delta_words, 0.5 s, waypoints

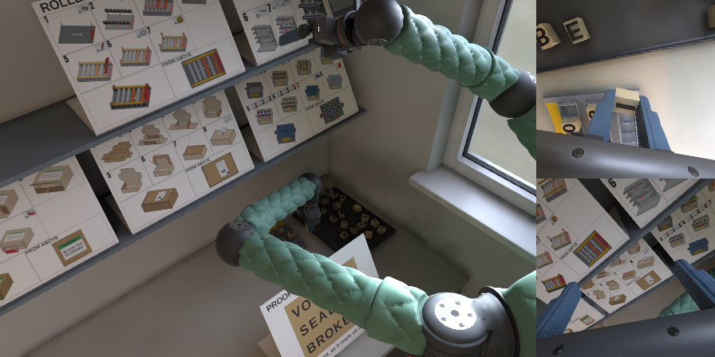R 57 498 981, -61 51 60, 79 46 41, 110. L 85 1352 1221, 1 100 0, 26 0 -97, 25. Base. Camera 1442, -3 67 74, 100 5 0

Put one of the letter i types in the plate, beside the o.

R right 0 L left 118 down 15 away 29 ccw 16 close 25 B500500500
